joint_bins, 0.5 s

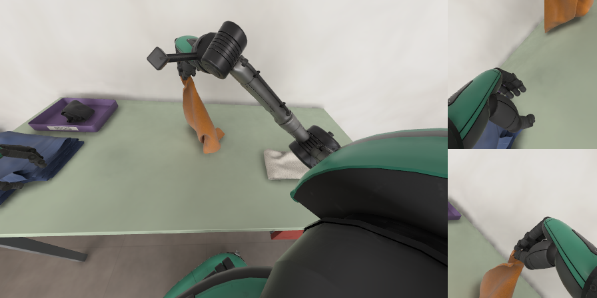R joints 48 46 -23 130 18 -85 45, 552 -216 1122, 56 -5 -83, 82 -8 56, 0, tips 16 40 124, 22 52 126, 4 50 126, -11 42 119, -28 49 109. L joints 54 57 -42 88 100 -57 -42, 579 235 929, 14 -21 -97, -56 79 -25, 47, tips 15 -16 124, 21 -78 126, 4 -78 125, -12 -79 121, -28 -80 109. Torso joints 244. Base. Head -34 41. Camera 123 -47 1296, 53 -43 -73, -56 -83 7

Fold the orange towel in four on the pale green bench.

139 118 120 125 126 124 125 0 128 128 128 128 128 128 128 128 128 128 128 128 128 128 128 128 128 128 128 128 128 128 124 128 128 128 128 128 128 128 128 128 128 128 128 128 128 128 128 128 128 128 128 128
